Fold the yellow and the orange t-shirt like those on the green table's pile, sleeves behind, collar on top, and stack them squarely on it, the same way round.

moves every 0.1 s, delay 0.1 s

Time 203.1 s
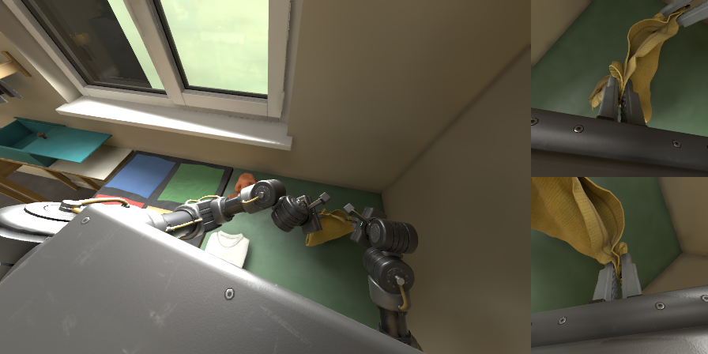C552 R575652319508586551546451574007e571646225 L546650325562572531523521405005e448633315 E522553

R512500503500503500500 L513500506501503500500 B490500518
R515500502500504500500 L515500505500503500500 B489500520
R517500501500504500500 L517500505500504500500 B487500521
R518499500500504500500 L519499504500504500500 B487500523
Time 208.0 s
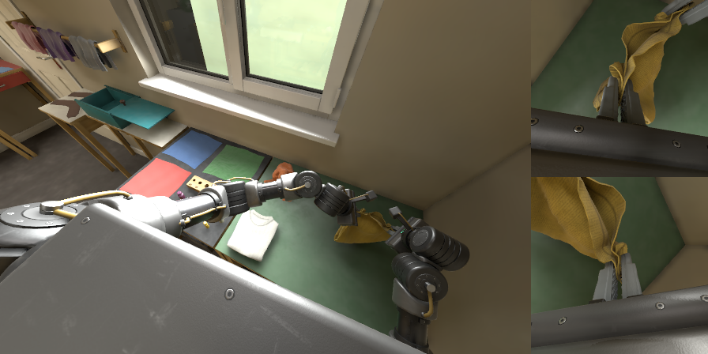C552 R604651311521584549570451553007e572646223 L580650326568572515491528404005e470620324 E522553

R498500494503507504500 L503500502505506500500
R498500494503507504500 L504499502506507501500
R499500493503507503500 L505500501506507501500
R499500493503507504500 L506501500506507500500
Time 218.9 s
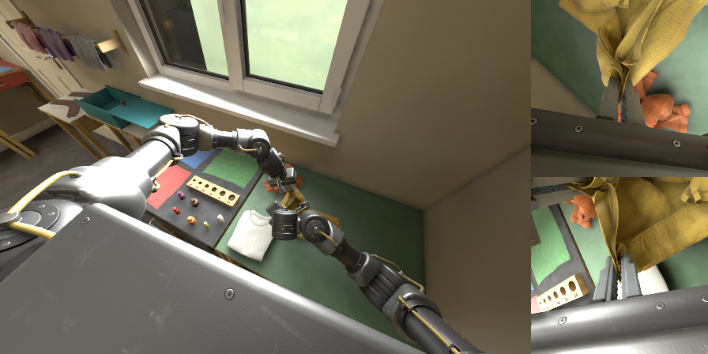C552 R511665335501582558568541440007e573632266 L526666360546589500412546513005e435585355 E522553

R513494495501499498500 L512495497500499501500
R513495494500499498500 L513496497500499502500
R515496495500499497500 L515495497
R517496494500499497500e500508486 L515496496499499502500
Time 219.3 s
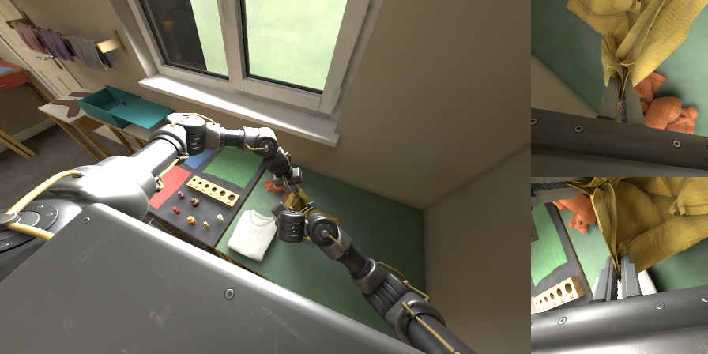C552 R516663333503582558570540441007e575635262 L531664359544590500411544512005e440584355 E522553

R519497493500499497500e500508485 L517496496
R519497493500499498500e500508482 L517497495500498502500
R520498492499499498500e503507481 L519498494500498502500
R521498492499499498500e503507480 L520499493500498502500
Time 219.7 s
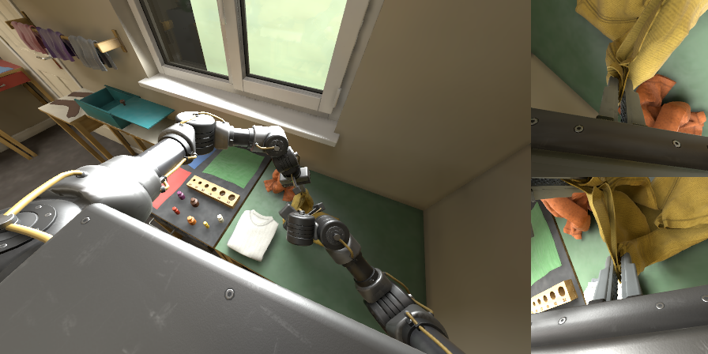C552 R523662331504581558573537442007e575638256 L537663358542591501410542510005e447583355 E522553

R522500491499499498500e503507479 L521500492499498503500
R524501491498500498500 L522501492499498503500
R525504490497500498500 L524504491499498503500
R525506490496500499500 L523507491499498503500
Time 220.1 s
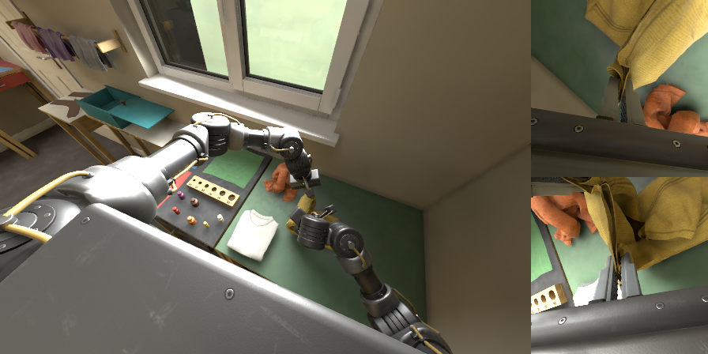C552 R533662327506583555574533442007e574642245 L547663354539592500408539506005e461583353 E522553

R525509489495499500500 L523509490499498503500
R525511489495499500500 L523510490499498503500
R523512490495500500500 L523512490500498503500
R522512491496500500500 L521513491500498502500
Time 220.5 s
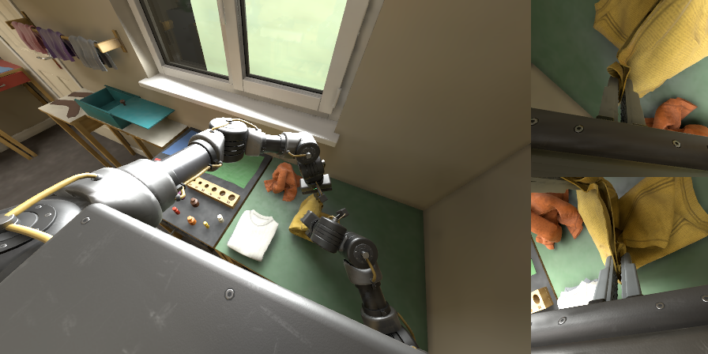C552 R543666323505587550575530440007e569645234 L556667351535594500406535503005e473584348 E522553

R521514491496500501500 L520514492
R519516491497500502500 L518515492
R516517492498500502500 L517516492
R516518492499500502500 L515518493
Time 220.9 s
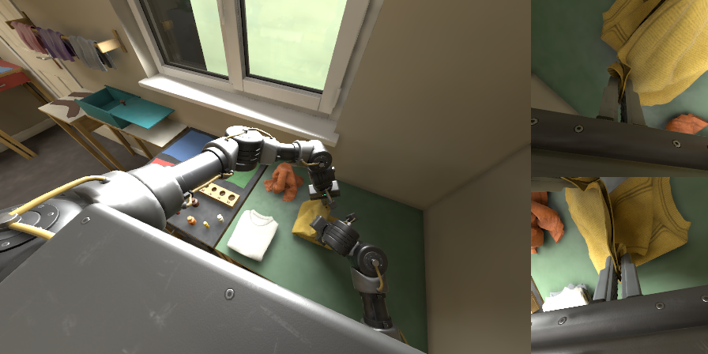C552 R550672320503589546574529439007e565646229 L563673348534594500406534502005e480587344 E522553

R514518494499499502500 L513519494501499500500
R512518495499499503500 L512518495
R508517496 L509517496
R506516497499499502500 L506515497
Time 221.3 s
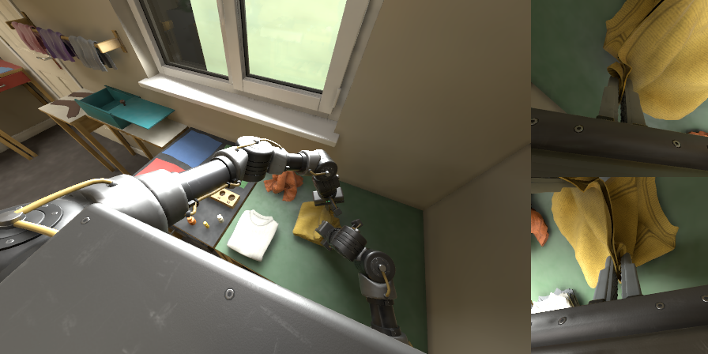C552 R555679318500589545574530440007e568646224 L568680345534594501406534502005e487590338 E522553

R504514498499498502500 L504514498500500499500
R503514498499498502500e508499498 L503514498500500498500
R503513498499497501500e514498499 L502513499500500498500
R503513498499497501500e514498499 L502512499500500497500
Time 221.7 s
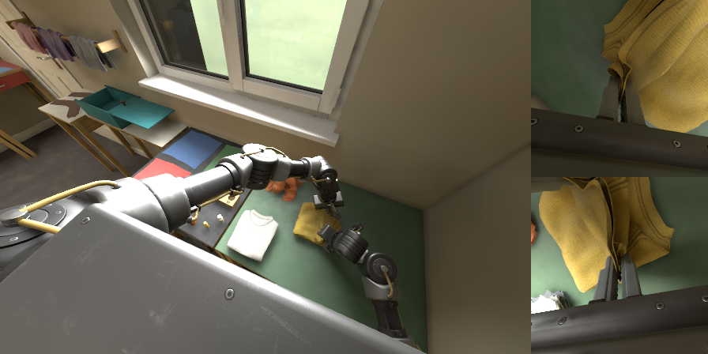C552 R557685317497590544575531441007e573646222 L569686345535593501407535502005e490594334 E522553

R501512499499497501500e510498499 L502512499499500497500
R501512499500497501500e509499499 L501512499
R500507500e505499499 L501507500
Re502500499
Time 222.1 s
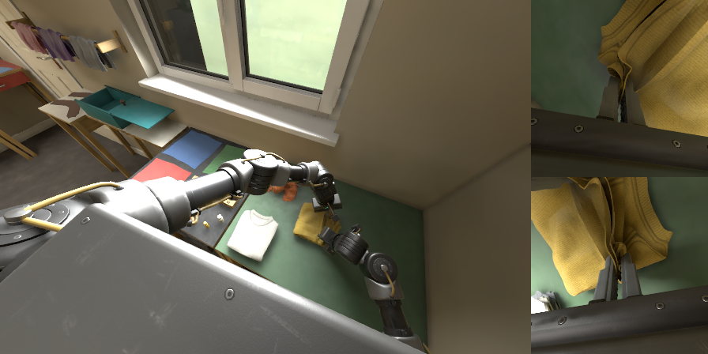C552 R558689317494590543577532444007e578645222 L570690344538592500408538502005e490597332 E522553

hold
hold
hold
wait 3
R501500499500500500525 L501499500500500499526
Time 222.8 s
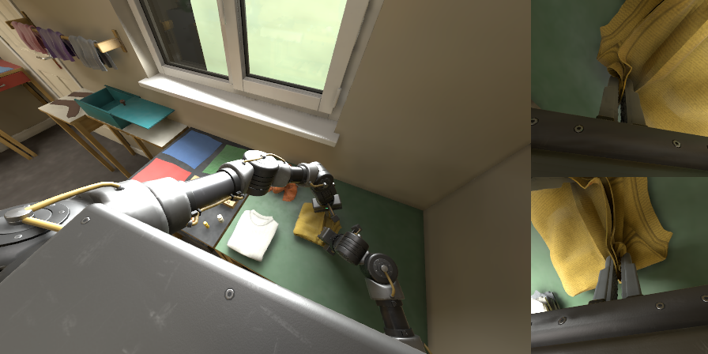C552 R558690317494590543577532444007e578645222 L570690344538592500408538502005e490597331 E522553

R503499498499500501500 L503499499499499498500
R504499497499501501500 L505499498499499498500
R506499496 L507499497499499498500
R509499494 L510499495500499496500
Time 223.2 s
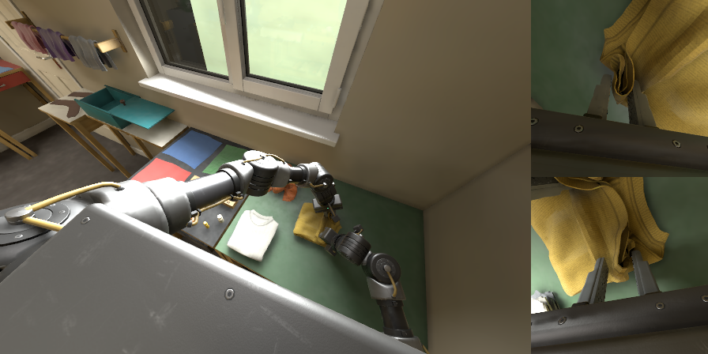C552 R559689316493590542576532443032e576645222 L572690344540592500408540500029e490598331 E522553

R514499493500500499500 L514500493500499494500
R518500491501501498500 L518500491500500491500
R521500490501501496500 L521500490499500490500
R519500491501501495500 L519500490499500491500
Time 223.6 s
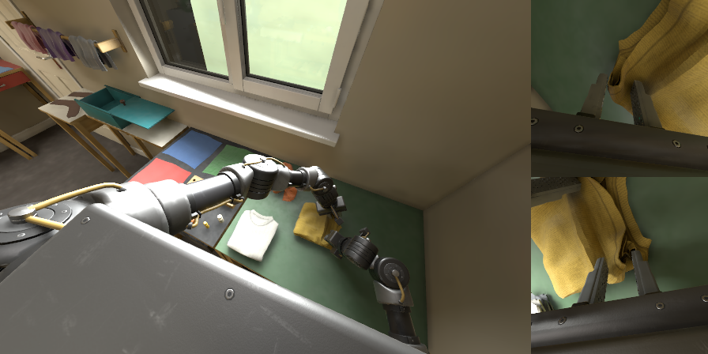C552 R565689313495590543576531443032e577645219 L577690341548588500412548500031e490599330 E522553

R515499493501501495500 L515499492500499493500
R509496496501500495500 L508496496500499496500
R503491499501500495500 L503491499499498498500
R499485501501499494500 L500485501498498499500
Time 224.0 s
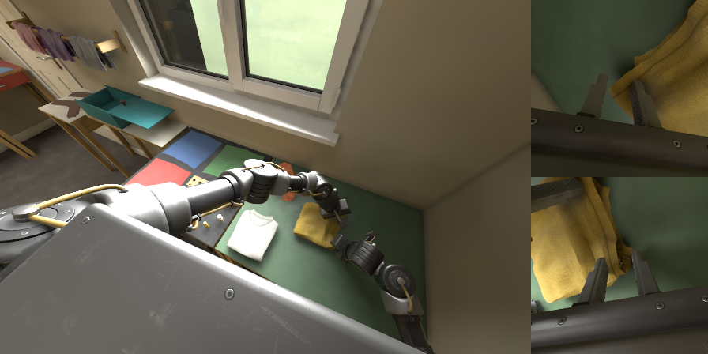C552 R570688311502590544578527443032e583644215 L582689339555584500416555498031e490602328 E522553

R499480501501499494500 L499480501498498500500
R499478501501498495500e480505506 L499479501498498500500e494488513
R499478501501498496500e467507507 L500478501498498500500
R499480501501498497500e462507508 L500481501499498500500
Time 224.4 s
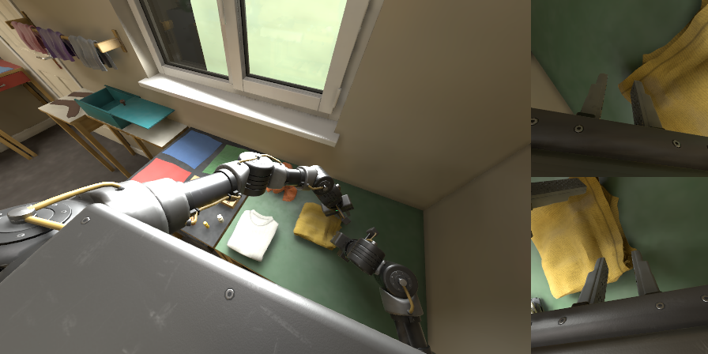C552 R569681311507589545581522445032e582644215 L582682339555583499417555494031e487599332 E522553

R500483501500498497500e463506507 L499483502499498500500
R500487501500499497500e467503506 L499486500499498500500
R500489500500499497500e474502505 L500489500
Re485501504 L500494500
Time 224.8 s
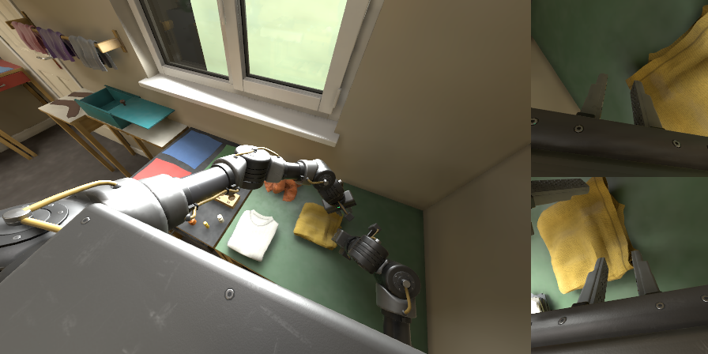C552 R569675311509588546583519447032e567647218 L582675339555583499417555491031e486596335 E522553

R500497500 L500497501
hold
hold
hold
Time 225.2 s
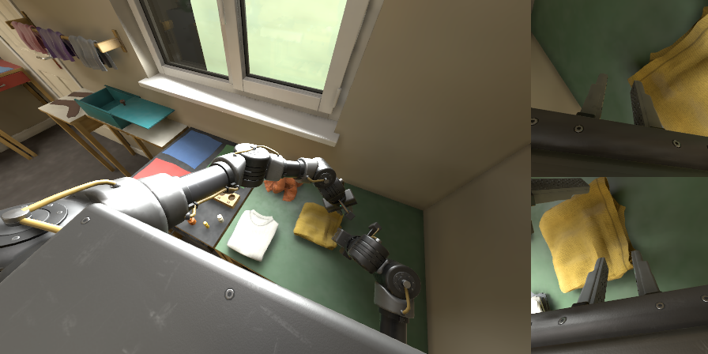C552 R569673311510588546583518447032e564647219 L582674339555583499417555491031e485595336 E522553

R503499500501496499518 L493499503498496500519
R507498499501492497500 L486497506496493500500
R508498499501490496500 L481497508495491500500
R507498500501490495500 L481497509495491500500
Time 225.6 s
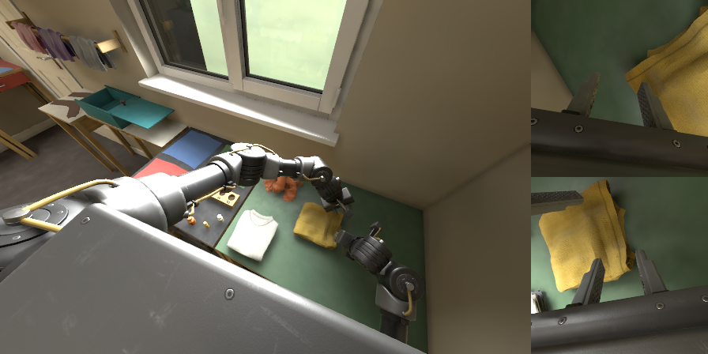C552 R571673311509587548587517453048e562647219 L579673341555583500418555484050e482596338 E522553

R508499500502490495500 L481497508494490500500
R509498500502489495500 L482497508495490500500
R510499500501489495500e501499502 L482497508495490500500
R507498501501489495500e502499503 L481497508495491500500
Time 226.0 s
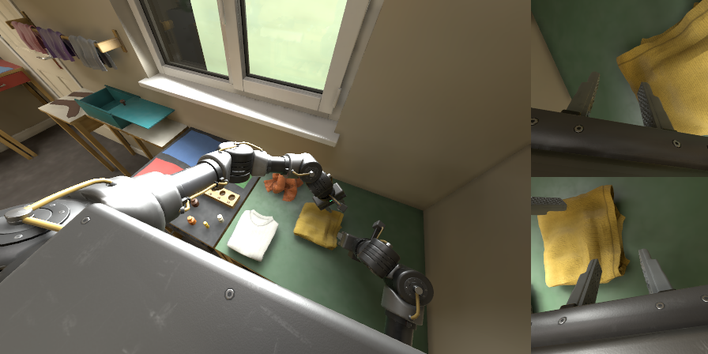C552 R574672311508586551593512466050e562647218 L571672344555583502421553470050e474598341 E522553

R507498501501489494500e512499501 L479497509494490500500
R507498501502489494500e513499501 L479497509494490500500
R508499501501489494500e517500499 L480497509495489500500
R508499502501488494500 L480497508495489500500
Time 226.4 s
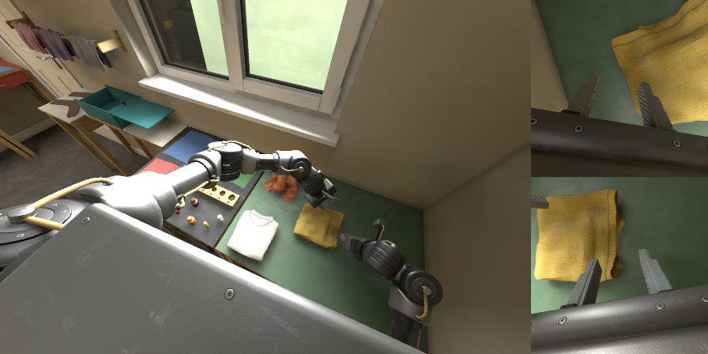C552 R577672311506584554598505481050e565647219 L564671348555583503426550455050e466599344 E522553

R508499502501488494500 L480497507494489499500
R507498502502487493500 L480498508494489499500
R506499502502487493500 L479498508494489500500
R506499503501487493500 L480498507494488500500
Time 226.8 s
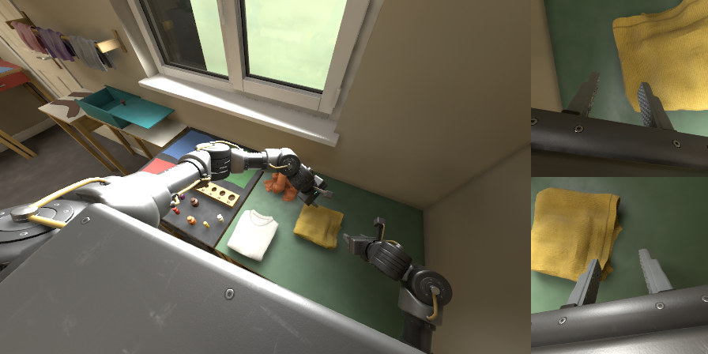C552 R580671312505583556600496498050e572646218 L556670351555583505435547441050e457601345 E522553

R507499503501486492500 L481497507494488500500
R507498504501486491500 L482498507494488499500
R506499504501486491500 L482498507494487499500
R506499504501486491500 L482499505494487499500
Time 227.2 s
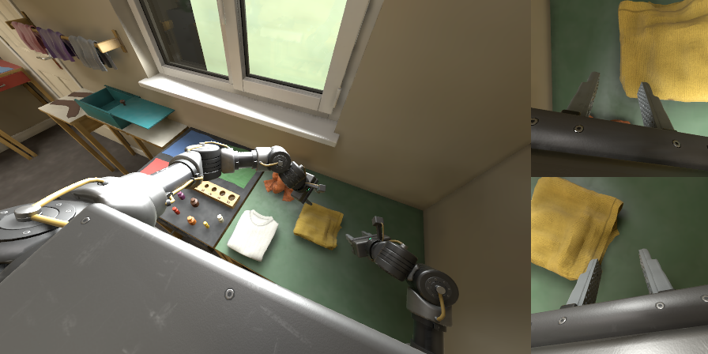C552 R583671314503582558597485516050e580645216 L548669354555583507446542427050e449602346 E522553

R505499504501485491500 L484498503494487499500
R505499505501484490500 L486498503494487500500
R505500506500485489500 L489499502494486500500
R504500506500485489500 L492499501494487499500
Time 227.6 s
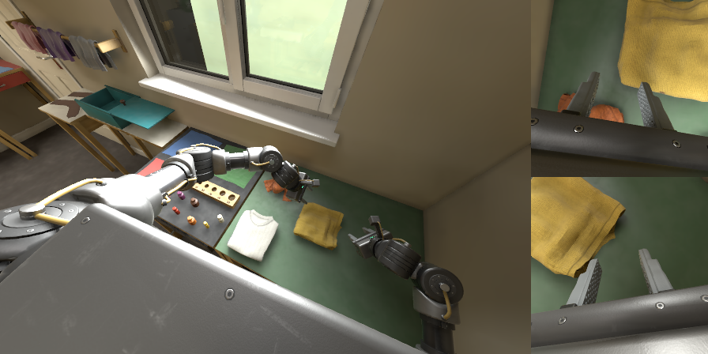C552 R585671316502581559589472535050e586643216 L542669355554584510460536415050e443604345 E522553

R504500507500484489500 L494499499494487498500
R503500507500484489500 L495499498494486499500
R502501508499484489500 L496501495494486499500e496505497
R502501509499484488500 L496501495495486499500
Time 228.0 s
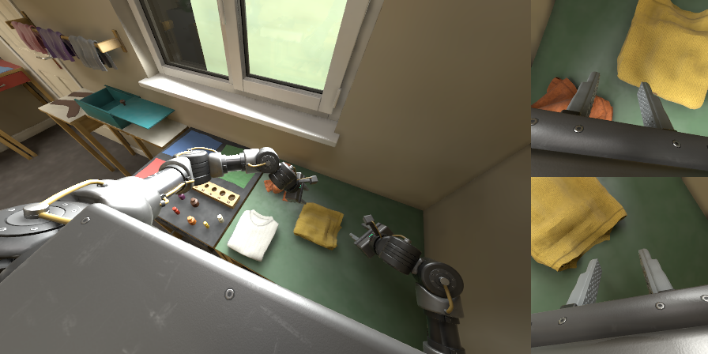C552 R586671318501581559574460553050e592641217 L540668354553584513478529407050e440607343 E522553

R502501511499483488500 L495501493496486498500
R500501512498482488500 L495501492496486498500
R498501513498482488500 L495502490496487498500
R497501514498482488500 L495502490496487498500
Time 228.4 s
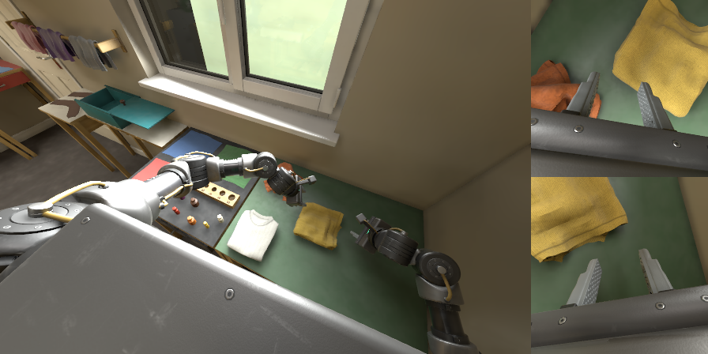C552 R586671323501582558552450569050e597639222 L538669352552583518497523403050e438609342 E522553

R497502515497482489500 L494503490496487498500
R496501515497482489500 L494503489496487498500
R495501516497483489500 L493504488496487499500
R494502516497482489500 L494503488497487499500
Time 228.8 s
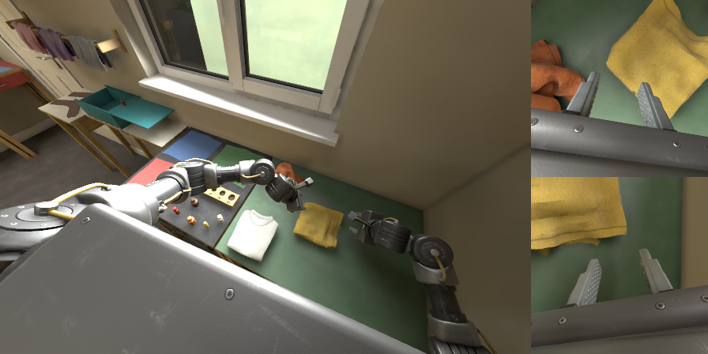C552 R585672329500583555526447581050e601636230 L536670348550583523514518403050e436614338 E522553

R493502515497482490500 L494503489497487498500
R492502515496482491500 L494504488497488498500
R491501514496483491500 L494505488497488498500
R491500515496483491500e498492526 L494505488497488498500
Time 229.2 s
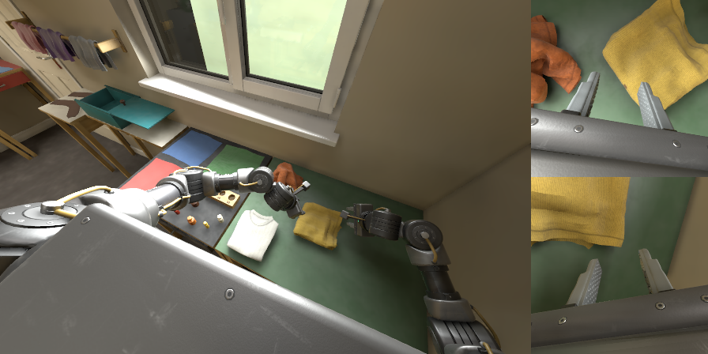C552 R582673335499586551498449586050e603633240 L533671343548583528531513406050e435618334 E522553

R490501514497484492500 L494504490497488498500
R489501513497484492500 L495504490498489498500
R489501512497484492500 L495504491498489499500
R488500511496484493500 L496504491497489499500e501509491
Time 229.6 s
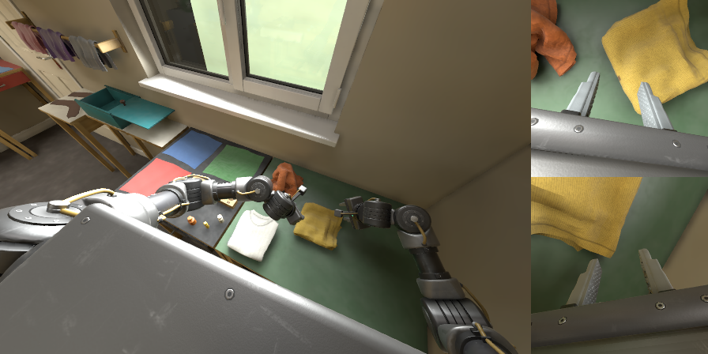C552 R578673340498588547473454585050e603630250 L531673339545583532546509412050e434623329 E522553

R488501510496485493500 L496504492497489499500e502508492
R488501509497486494500 L496505493497489499500
R488502508497486494500 L497505494497489499500
R487501507497486494500 L498505494497490499500
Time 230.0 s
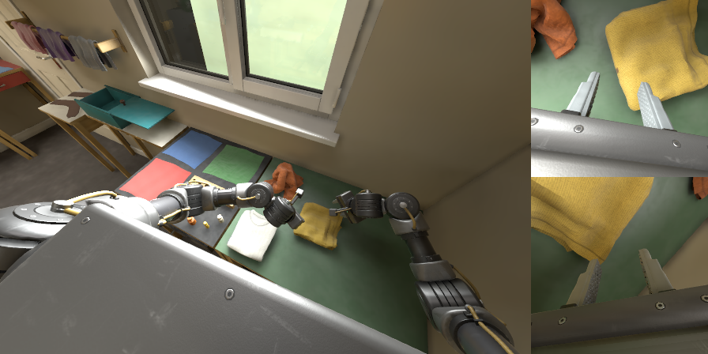C552 R574674344497591542453462579050e601626258 L529675336541584535559504420050e434626325 E522553

R487502507496487494500 L499504495497490499500
R485503507496488495500 L499505496498490499500
R484505508496489494500 L500505496498491499500
R483506508495489494500 L500506495498491499500
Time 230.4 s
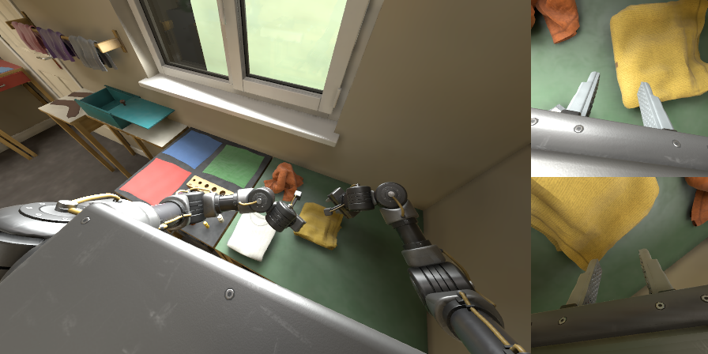C552 R567675347497593536435471570050e598623268 L529677334537585538571500429050e436630320 E522553

R482507509495489493500 L501506494498491499500
R481507509494490493500 L501506495498491500500
R481508508494491494500 L502506496499492500500
R480508509494491494500 L503507496499492500500
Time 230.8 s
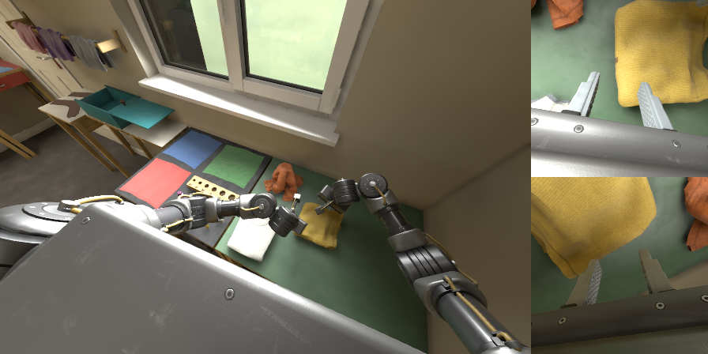C552 R561678350501595530425481563050e593620275 L529679332534586539578498437050e437632318 E522553

R480510508494491494500 L503506496499492500500
R480509509494491494500 L503506495499492500500
R480509509494491494500 L502506496499492500500
R480509509494491495500 L503506496499492500500
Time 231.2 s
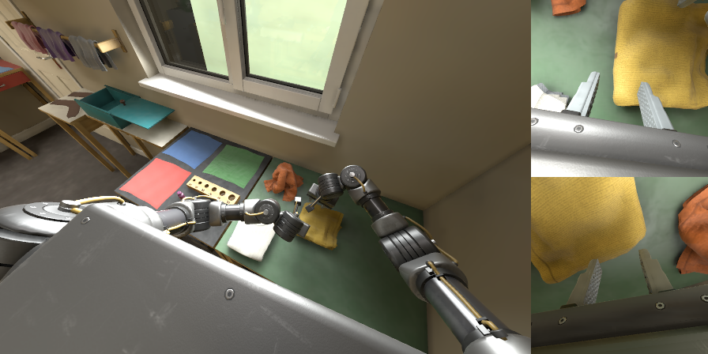C552 R553681354506597522416493554050e584615284 L530682331529586542584498446050e440633316 E522553

R480509508494491495500 L503507496499492500500
R482508507494492495500 L503506496499493500500
R487505505496495497500 L502504498500496500500
hold
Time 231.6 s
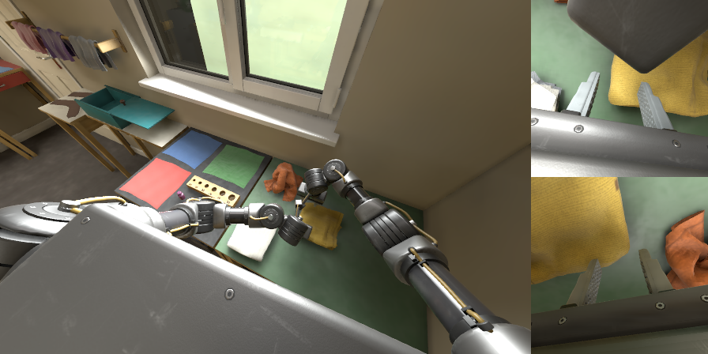C552 R546685357510598515410503544050e573609292 L532684329525587543589497455050e443633315 E522553

hold
R501499499500500500500
hold
R500500500
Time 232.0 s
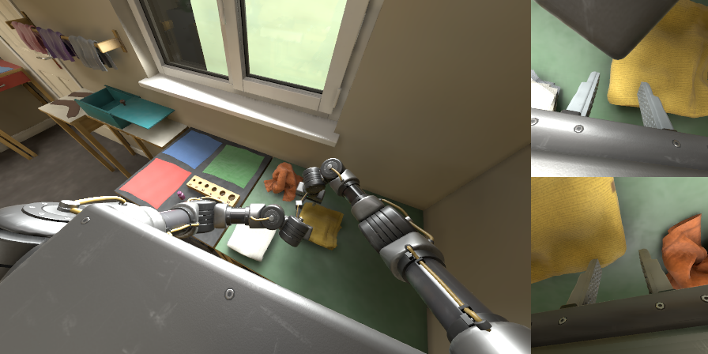C552 R545685357511598514410503544050e571608294 L532685329525586544589497455050e444633316 E522553

hold
hold
R501503500 L500503500
R501506499 L501506500
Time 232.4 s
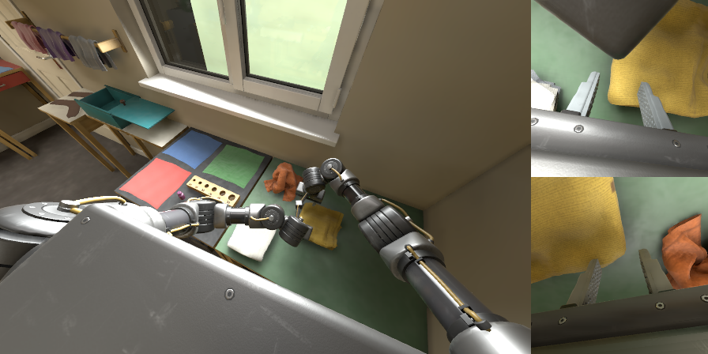C552 R545685357511598514410503544050e571608294 L532685329525587544589497455050e444633315 E522553

R501509499 L502509501
R501511499 L502511500
R501513499 L502512500
R501514499 L502514500
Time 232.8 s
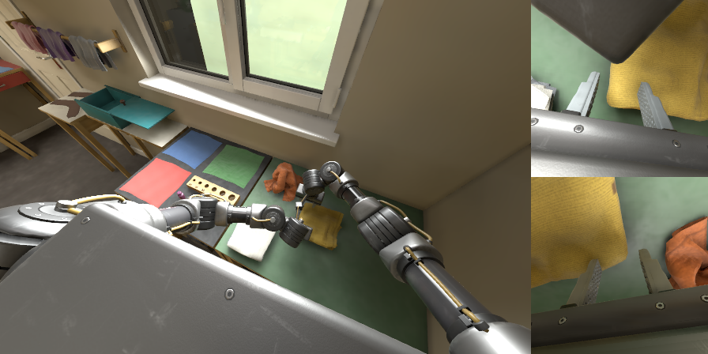C552 R546689357511598514410504544050e570608293 L532688329525586544590497456050e445631318 E522553

R501513499 L502513501
R501512499 L502513501
R500510499 L501510501
R500509499 L501508501
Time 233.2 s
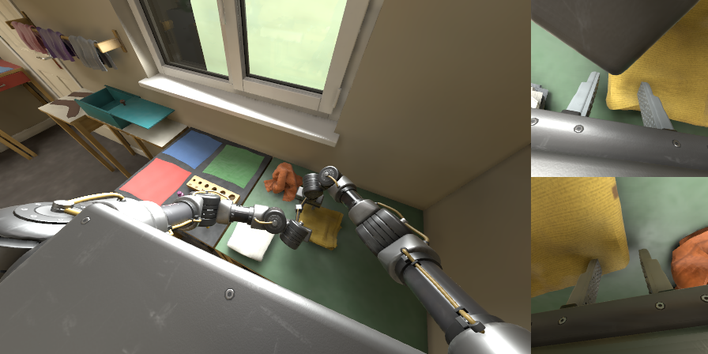C552 R546694357511598514410504544050e569609293 L533694330525586544590497456050e446629320 E522553

L500505500
hold
hold
hold
R503502499498500497489 L503501499498500496488e499496505
